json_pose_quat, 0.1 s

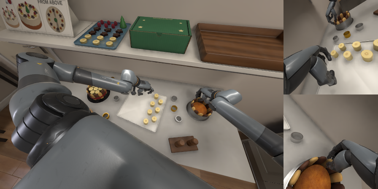R 639 -144 71, 6 2 -100, 84 54 6, 8, tips 17 35 124, 25 60 124, 6 59 125, -13 40 64. L 467 213 84, 0 0 -100, -77 63 0, 19, tips 17 -22 108, 26 -71 109, 6 -44 75, -13 -40 67. Base. Head 30 56. Camera 112 36 660, 48 28 -83, 50 -87 0
{"right": {"position": [0.639, -0.144, 0.071], "rotation": [0.020, 0.478, 0.878, 0.022], "gripper": 0.008, "thumb": [0.017, 0.035, 0.124], "index": [0.025, 0.060, 0.124], "middle": [0.006, 0.059, 0.125], "ring": [-0.013, 0.040, 0.064]}, "left": {"position": [0.467, 0.213, 0.084], "rotation": [0.001, 0.428, -0.904, 0.001], "gripper": 0.019, "thumb": [0.017, -0.022, 0.108], "index": [0.026, -0.071, 0.109], "middle": [0.006, -0.044, 0.075], "ring": [-0.013, -0.040, 0.067]}, "base": [0.000, 0.000, 0.000], "head": [0.525, 0.976]}

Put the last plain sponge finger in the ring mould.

{"right": {"gripper": 0.007}, "left": {"position": [0.468, 0.213, 0.084], "middle": [0.006, -0.044, 0.074], "ring": [-0.013, -0.040, 0.066]}}
